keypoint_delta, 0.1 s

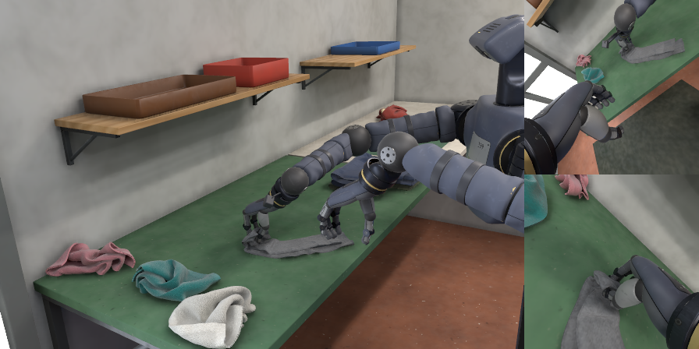R -53 619 1276, -9 99 6, -85 -11 52, 3, tips 17 35 124, 22 54 126, 9 53 127, -13 48 122, -28 49 109. L 158 454 932, 0 100 0, 77 0 -64, 52, tips 15 -13 124, 21 -80 125, 4 -80 125, -13 -81 122, -27 -83 109. Base. Camera 647, -2 32 95, 100 5 0

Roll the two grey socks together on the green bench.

R513495491475497516483494511t505543475i497473486m496485492r500500499l500501500 L500500500503500497496500502t500500500i500500500m500501500r500500500l500500500 B500500500
